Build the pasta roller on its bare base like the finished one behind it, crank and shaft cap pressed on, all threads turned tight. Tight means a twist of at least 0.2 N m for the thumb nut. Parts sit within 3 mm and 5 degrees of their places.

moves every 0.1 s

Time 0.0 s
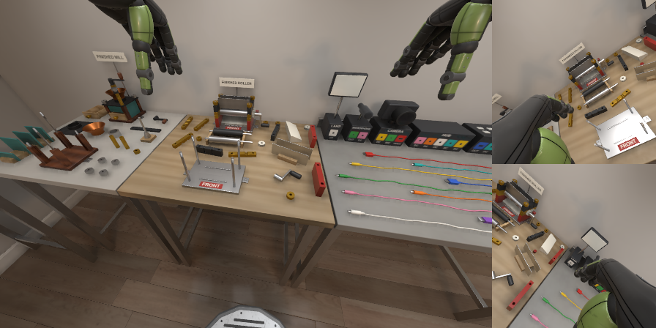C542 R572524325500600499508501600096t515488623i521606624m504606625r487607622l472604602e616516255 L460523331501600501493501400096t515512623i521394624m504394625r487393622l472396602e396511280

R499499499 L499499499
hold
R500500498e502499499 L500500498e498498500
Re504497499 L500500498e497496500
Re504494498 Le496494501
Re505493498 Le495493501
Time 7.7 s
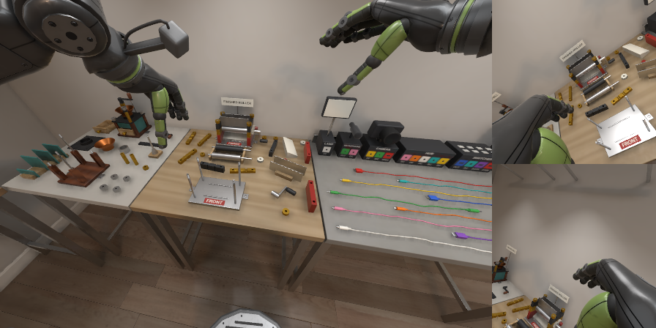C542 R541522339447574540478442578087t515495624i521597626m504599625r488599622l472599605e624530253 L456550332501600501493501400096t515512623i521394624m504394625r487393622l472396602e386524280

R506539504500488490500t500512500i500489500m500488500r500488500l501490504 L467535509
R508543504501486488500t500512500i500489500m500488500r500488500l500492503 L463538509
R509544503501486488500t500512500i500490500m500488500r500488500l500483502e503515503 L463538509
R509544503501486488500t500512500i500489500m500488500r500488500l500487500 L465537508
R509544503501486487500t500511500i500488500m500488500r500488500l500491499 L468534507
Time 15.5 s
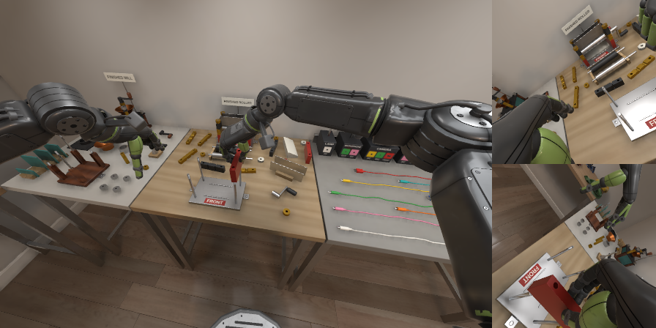C542 R490590350504597522400503505013t515533624i521561626m504560625r487555621l472556609e576537301 L430580339500600501492501400096t515512623i521394624m504394625r487393622l472396602e371545264

R501498498508501503500
R501498498507501502500
hold
R500498499502500501500
hold
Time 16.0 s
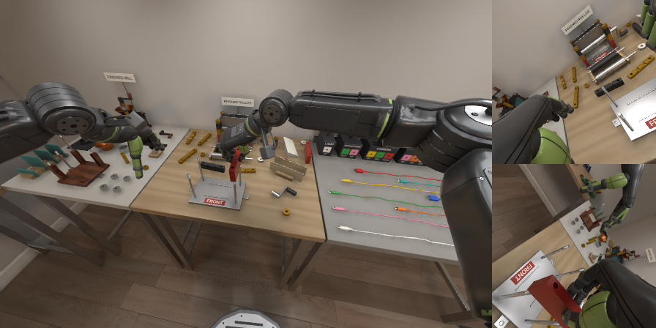C542 R490590350502595531400500506013t515533624i521561626m504560625r487555621l472556609e579536299 L430580339500600501492501400096t515512623i521394624m504394625r487393622l472396602e371545264

hold
hold
R502500498
R502502498
R501503498
R500503498
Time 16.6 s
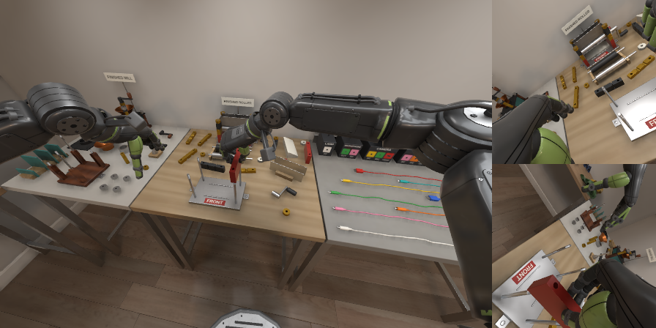C542 R490591350502595531400500506013t515533624i521561626m504560625r487555621l472556609e579537300 L430580339500600501492501400096t515512623i521394624m504394625r487393622l472396602e371545264

R500504498
R501504498
R501503498i499484494r500500501
R501503498
R501503498
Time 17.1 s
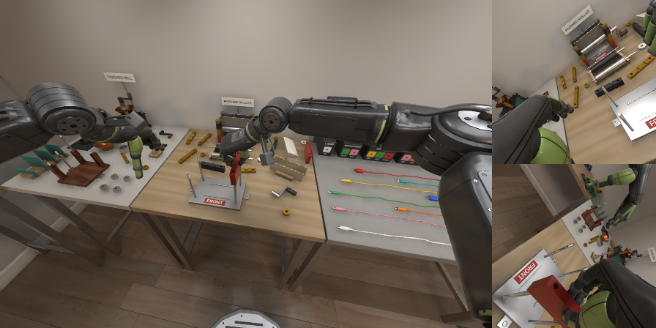C542 R490594350502595531400500506013t515533624i521560626m504560625r487555622l472556609e579538300 L430580339500600501492501400096t515512623i521394624m504394625r487393622l472396602e371545264

R501503498
R501503498
R500503498
R500503498
R501504498e498500501
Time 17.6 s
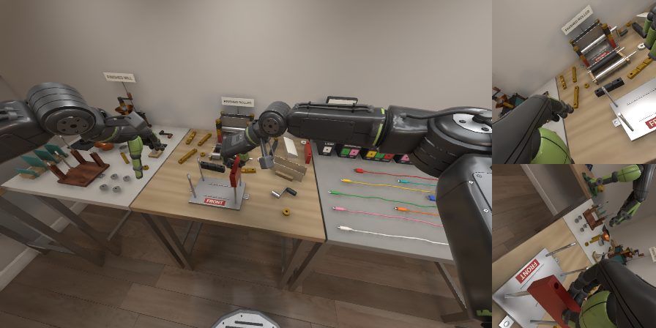C542 R490596350502595531400500506013t515533624i521560626m504560625r487555622l472556609e579539300 L430580339500600501492501400096t515512623i521394624m504394625r487393622l472396602e371545264

R502504498
R500498498t503521493
R500498498
R500499498
Rr501497499
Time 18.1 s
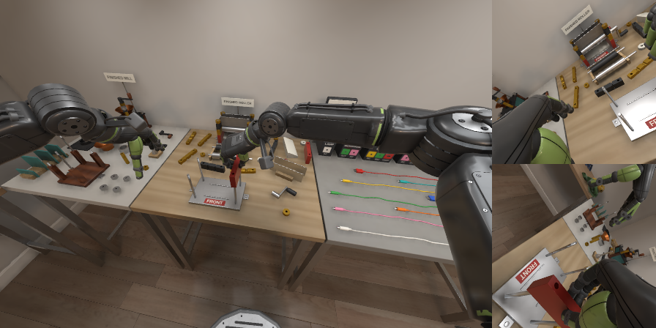C542 R490597350502595531400500506013t515532625i521560626m504560625r487554622l472556609e579539300 L429580339500600501492501400096t515512623i521394624m504394625r487393622l472396602e371545264

hold
hold
R500499497
R500499498
hold
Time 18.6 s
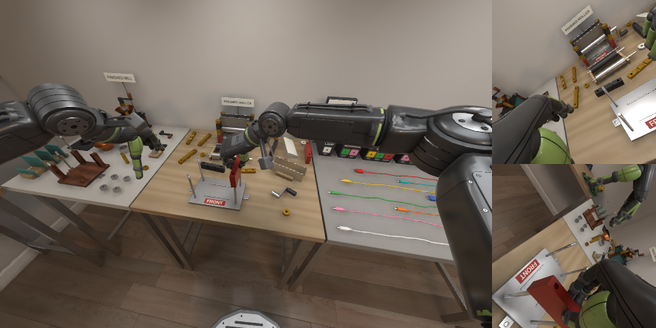C542 R490597350502595531400500506013t515532625i521560626m504559625r488554622l472556609e578539300 L430580339500600501492501400096t515512623i521394624m504394625r487393622l472396602e371545264

R502499498
R503499498
hold
R501499497m500495498r500499499
R498499497
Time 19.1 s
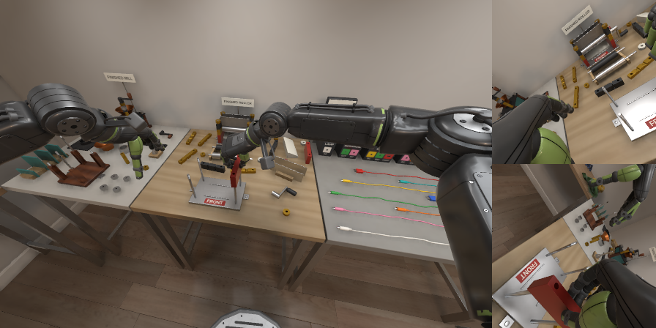C542 R490597350502595531400500506013t515532625i521560626m504559625r488554622l472556609e579539300 L430580339500600501492501400096t515512623i521394624m504394625r487393622l472396602e371545264

R497499497
R498499497
R499499496
R502499495
R503499495
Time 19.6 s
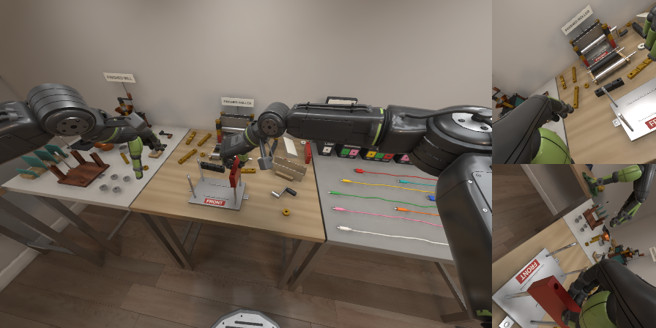C542 R490597350502595531400500506013t515532625i521560626m504559625r488554621l472556609e579539300 L429580339500600501492501400096t515512623i521394624m504394625r487393622l472396602e371545264

R502499497
R501499498500500501500
R502499500500500502500
R503500501500500504500
R503501501500500505500
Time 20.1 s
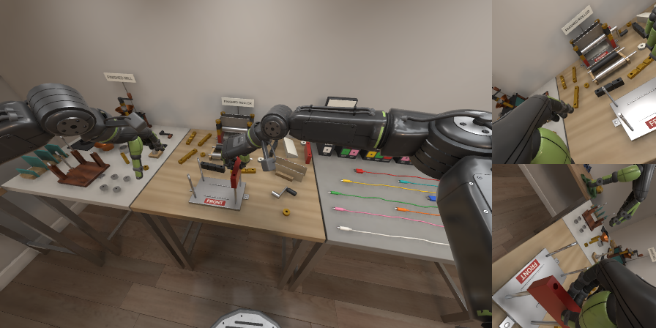C542 R490598350499595531400497506013t515532625i521560626m504559625r488554621l472556609e581541300 L430580339500600501492501400096t515512623i521394624m504394625r487393622l472396602e371545264

R503501500499501504500
hold
R501498500500500501500
hold
R501498499t503522492r499500500
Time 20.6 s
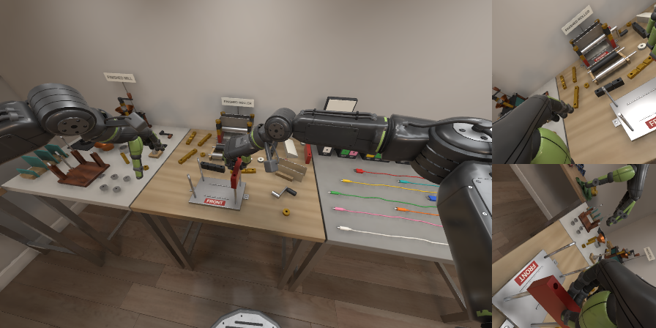C542 R491599351496595530400493506013t516532625i521560626m504559625r488554621l472556609e582543300 L430580339500600501492501400096t515512623i521394624m504394625r487393622l472396602e371545264

R501499498
R501507498501500500500
R501515498r501498499
R500521498
R500523498
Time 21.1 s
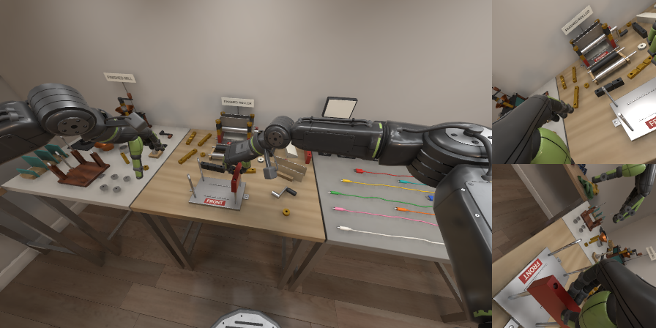C542 R490605350496595530400494506013t516532625i521560626m504559625r488554621l472556609e582546300 L430580339500600501492501400096t515512623i521394624m504394625r487393622l472396602e371545264

R501523499
R501523499
R501524499
R501523498e496511502
R501518498e496509502
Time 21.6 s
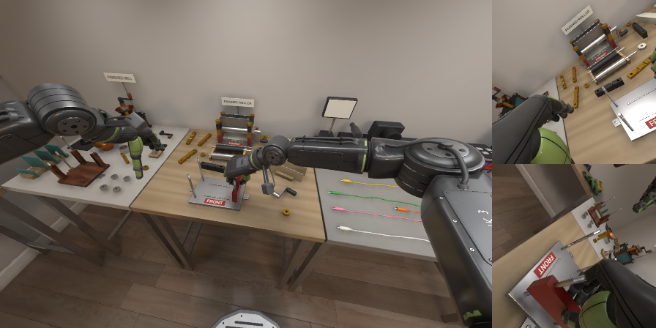C542 R490619350496595530400494506012t516532625i521560626m504559625r488554621l472556609e581553301 L430580339500600501492501400096t515512623i521394624m504394625r487393622l472396602e371545264

R501512499e497506501
R501508499
R501506498t502516495i499488496m500497499r500499500
R501504498t501506499i500496499m500499500
R501504498t500499500i500501500m500501500r500501500l500501500
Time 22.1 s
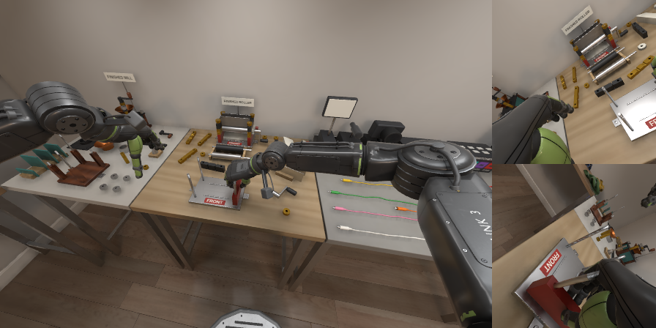C542 R490622351495595530400493507013t516531625i522560626m504560625r488554622l472556609e580555302 L430579339500600501492501400096t515512623i521394624m504394625r487393622l472396602e371545264

Rt500497500i500503500m500503500r500503500l500504500
Rt500496500i500505500m500505500r500506500l500506500
Rt499493499i500509499m500508500r500514500l500513500
Ri500506500
Rt499497500r500509500l501509500
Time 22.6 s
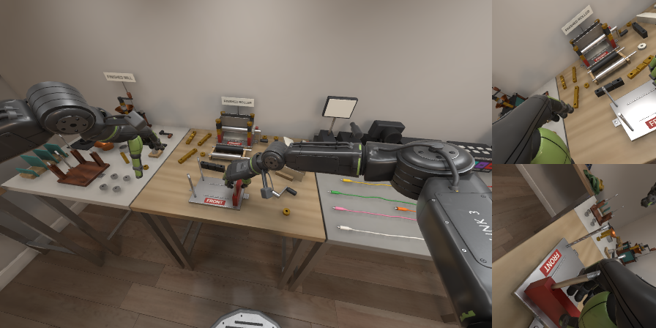C542 R490622351495595530400493507026t516525625i522567625m504566625r488563621l472565609e580555302 L430579339500600501492501400096t515512623i521394624m504394625r487393622l472396602e371545264

Rt499500500i499500500
hold
hold
Rt500501500
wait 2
R502492498
R501479498500500500500t500498500i500502500m500502500r500502500l500502500
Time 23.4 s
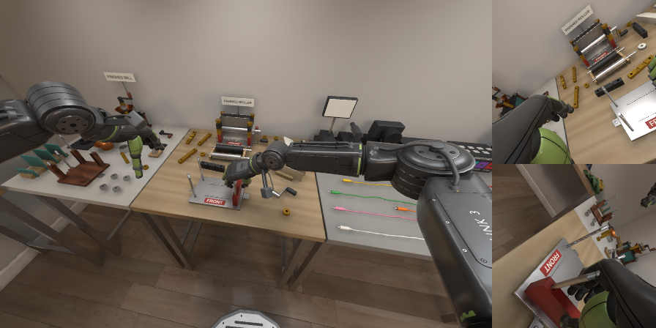C542 R490621350496596529400494507029t515525624i521568625m504568625r488569621l473571609e580554302 L430579339500600501492501400096t515512623i521394624m504394625r487393622l472396602e371545264

R500463499500500501500
R502454499m500502500
R507451500e507476495
R514455500e509478494
R529476502499499500500
